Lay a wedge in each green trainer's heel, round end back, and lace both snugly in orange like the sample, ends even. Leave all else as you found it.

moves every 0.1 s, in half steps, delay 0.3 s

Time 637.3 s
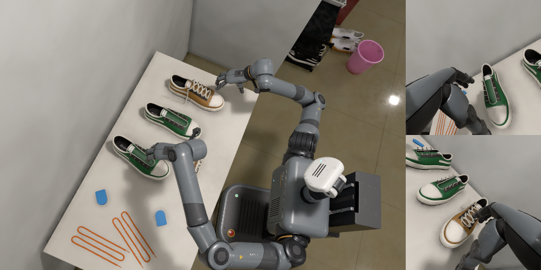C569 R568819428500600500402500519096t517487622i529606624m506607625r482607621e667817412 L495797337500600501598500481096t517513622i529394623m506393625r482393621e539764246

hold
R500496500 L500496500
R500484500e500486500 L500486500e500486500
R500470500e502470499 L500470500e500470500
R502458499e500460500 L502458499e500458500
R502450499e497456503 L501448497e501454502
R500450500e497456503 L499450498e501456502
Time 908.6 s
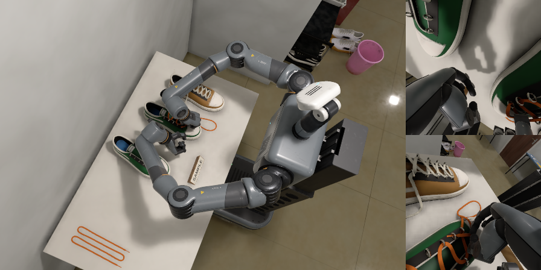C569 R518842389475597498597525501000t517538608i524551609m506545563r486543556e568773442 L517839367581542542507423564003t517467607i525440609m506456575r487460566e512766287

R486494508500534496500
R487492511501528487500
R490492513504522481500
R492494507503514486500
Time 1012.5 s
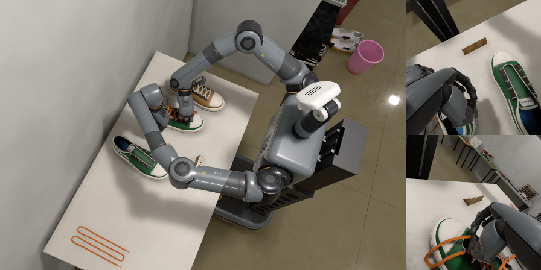C569 R519836397500600498511498401000t517538608i524549609m506545565r487542558e565721425 L479823376452588495414454524000t516460608i524451609m506455564r486457556e511760310

Rt501500499i500503499m500499504r500499504
Rt501496499i501509499m500499508r500499505
Rt501494500i501511500m500499508r500499506
Rr500499505
Rr500499504
Ri500501500
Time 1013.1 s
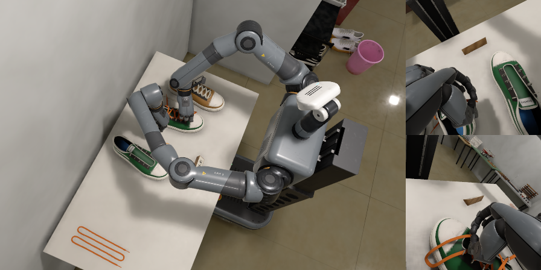C569 R519836397500600498511498401000t517536607i525554608m506543571r487541562e565721425 L479823376452588496414454524000t516460608i524451609m506455564r486457556e511760310

hold
R501482502498504501500
R500450504496510501500
R497442508492522507500 L499494492500498500500
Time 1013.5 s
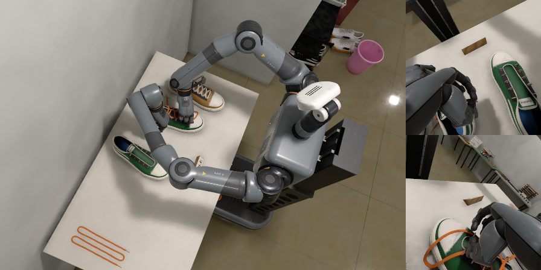C569 R519836397500600498511498401003t517532608i525561609m506543575r487540567e565721425 L479823376452588496414454524000t516460608i524451609m506455564r486457556e511760310

R497462508487538511500 L495484481500496500500
R495484510484552515500 L489478472500494500500
R494496513481558518500 L484476470498494501500
R492500514481560518500 L483476468498494501500
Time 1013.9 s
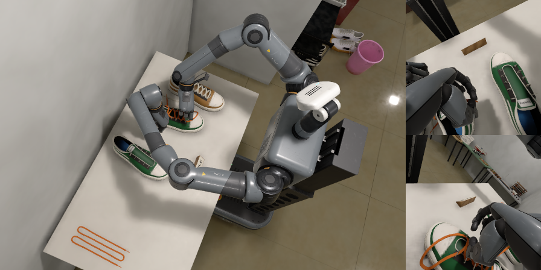C569 R517827398493599492490491401003t517532608i525561609m506543575r487540567e572714430 L478821374452588495414454523000t516460608i524451609m506455564r486457556e511759308

R491500516482562515500 L485476467498494501500
R488500518487562510500 L487476466498492501500
R481500522488564502500 L485476467498492501500
R474500527490564497500 L485476467498494501500
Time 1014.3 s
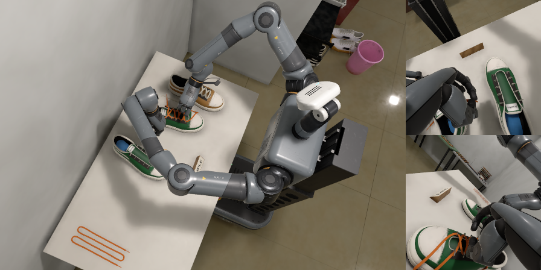C569 R515826401477596486453477415003t517532608i525561609m506543575r487540567e585717448 L475816367452587492413454520000t516460608i524451609m506455564r486457556e510756303

R471502531493564492500 L485476467498494501500
R467502536496564489500 L489480476
R463502544496562484500 L494490490500498500500
R455502550497562480500e493536509
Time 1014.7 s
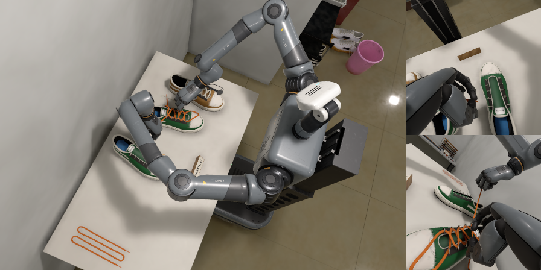C569 R510827407473596492419473448003t517532608i525561609m506543575r487540567e596729461 L472811360452587489413454516000t516460608i524451609m506455564r486457556e510754298

R449504550497560475500e466516490
R446512553497556475500e453506479
R444518556497548475500 L499502498
R456534547497536480500
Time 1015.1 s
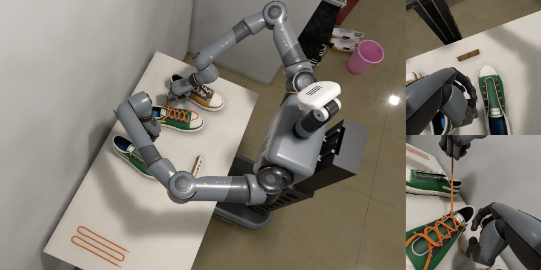C569 R501827418486599498401486492003t517532608i525561609m506543575r487540567e595737464 L471810359452587488413454515000t516460608i524451609m506455564r486457556e510753297

R473552530498520490500
R488566513501510497500
R497574503
R499560498
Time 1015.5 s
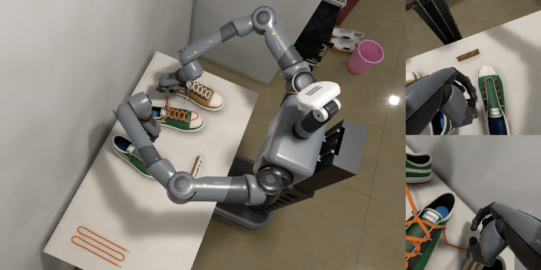C569 R493835427500600497402501519003t517532608i525561609m506543575r487540567e585742460 L471810359452587488413454515000t516460608i524451609m506455564r486457556e510753297

R501530497500498500500
hold
hold
hold
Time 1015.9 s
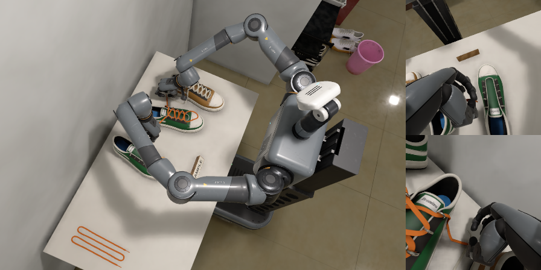C569 R492847427501600498402501521003t517532608i525561609m506543575r487540567e581748458 L471810359452587488413454515000t516460608i524451609m506455564r486457556e510753297

hold
R501528485
R502554471
R503560475
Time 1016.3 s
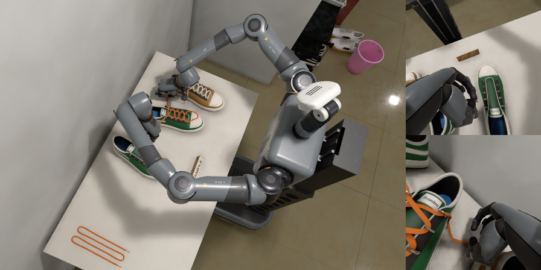C569 R492847427500600498402501521003t517532608i525561609m506543575r487540567e581748458 L471810359452587488413454515000t516460608i524451609m506455564r486457556e510753297

R501546487
R500526496
hold
hold
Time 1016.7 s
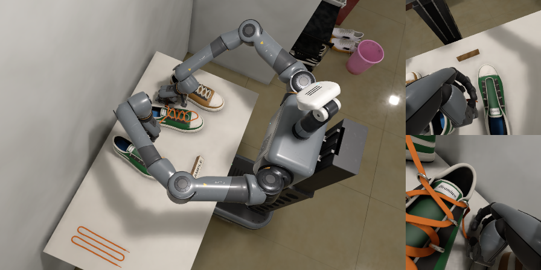C569 R493858423501600498402501520003t517532608i525561609m506543575r487540567e577755455 L471810359452587488413454515000t516460608i524451609m506455564r486457556e510753297

hold
R500500500
R500504500
R500510500
R500512500
R500500500
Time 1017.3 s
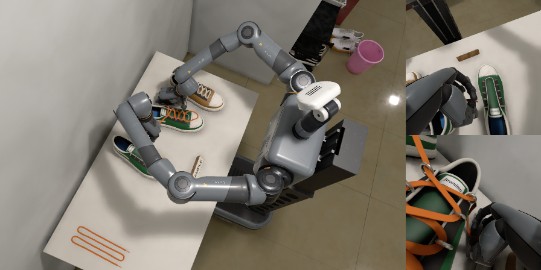C569 R492859423501600498402501521003t517532608i525561609m506543575r487540567e576756455 L471810359452587488413454515000t516460608i524451609m506455564r486457556e510753297

hold
R500500500
hold
hold
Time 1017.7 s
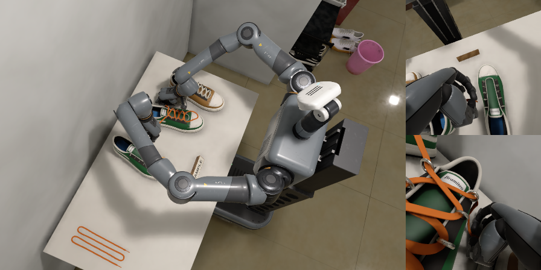C569 R492860422501600498402501520003t518532607i525560609m506543575r487540567e576756454 L471810359452587488413454515000t516460608i524451609m506455564r486457556e510753297

hold
Rt500501500i500499500
Rt500505500i500496500
hold
Ri500496500
Rt500503500i500496500
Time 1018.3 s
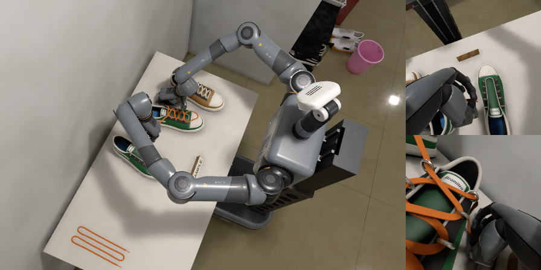C569 R492860422501600498402501521002t518533607i525559609m506543575r487540567e576756454 L471810359452587488413454515000t516460608i524451609m506455564r486457556e510753297

Rt500503500i500496500
Rt500503500i500496500
Rt500503500i500495500
Rt500504500
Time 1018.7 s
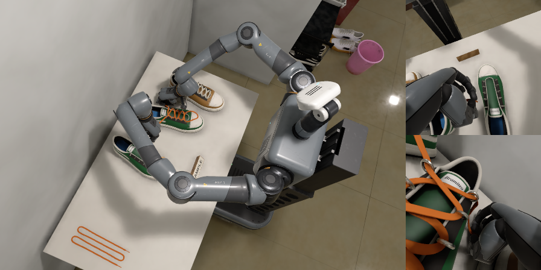C569 R492860422501600498402501520000t518538608i525554609m506543575r487540567e576756454 L471810359452587488413454515000t516460608i524451609m506455564r486457556e510753297

Ri500495499
Rt500501499i500498499
Rt500504497i499495497m500500499r500500498
Rt501507496i500493495m500500497r500500497
hold
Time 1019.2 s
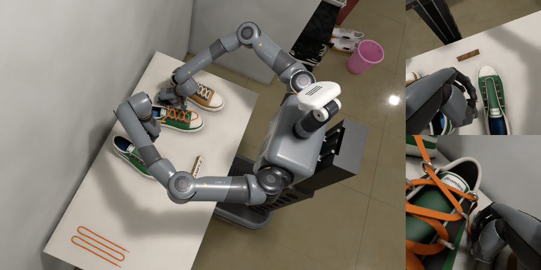C569 R493860422501600498402501520000t518538608i524552610m506543575r487540567e576756455 L471810359452587488413454515000t516460608i524451609m506455564r486457556e510753297

Rm500500497r500500497
Rm500500497r500500497
Rm500500497r500500497
Rm500500497r500500497
Rm500500497r500500497
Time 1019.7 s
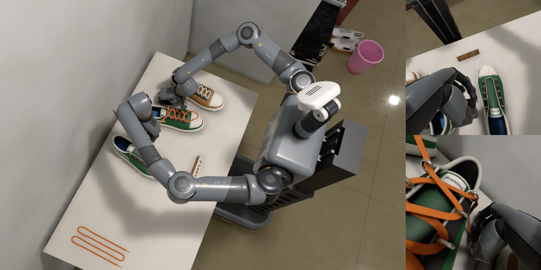C569 R493860423501600498402501521000t518540607i524550608m506543571r487540563e576756454 L471810359452587488413454515000t516460608i524451609m506455564r486457556e510753297

Rm500500497
R502488499503502501500m500500497r500501498
R502470499505502502500m500500497r500501498
R501450497m500501498
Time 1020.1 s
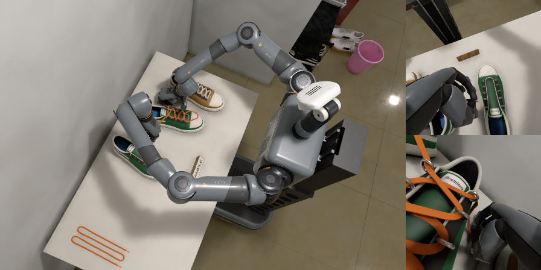C569 R492860422501600498402501521000t518540607i524550608m506543567r487540559e576756454 L471810359452587488413454515000t516460608i524451609m506455564r486457556e510753297

R499436498r500501499
R500448500m500501499
Rr500502499
hold
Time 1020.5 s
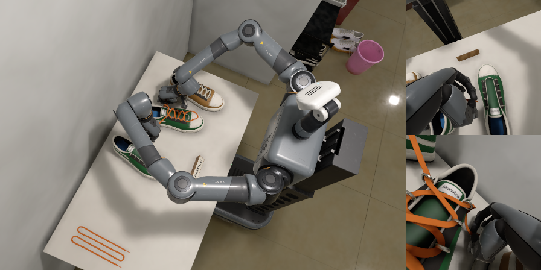C569 R493852422500600500402500521000t518540607i524550608m506544564r487541557e578750456 L471810359452587488413454515000t516460608i524451609m506455564r486457556e510753297

hold
R500500500
hold
R502498499
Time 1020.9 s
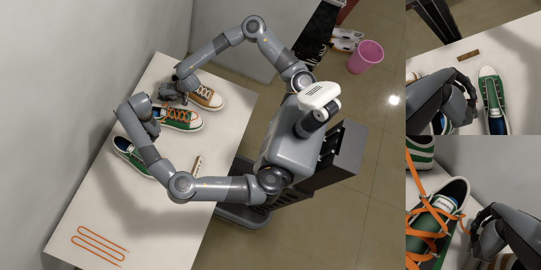C569 R493848422500600500402500521000t518540607i524550608m506545563r486543556e579749456 L471810359452587488413454515000t516460608i524451609m506455564r486457556e510753297

R502472499504504500500
R500434500507508502500
R503418503509510501500
R513426510509510501500
